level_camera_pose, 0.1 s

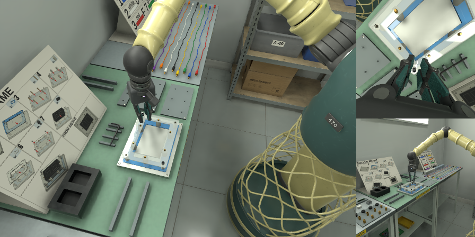R -84 640 536, 1 100 0, -92 1 -38, 18. Base. Camera 1568, 5 77 63, 100 -6 0
R479660384501600500408501462018 B500500500

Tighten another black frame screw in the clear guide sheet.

R480660385501600500434500425018
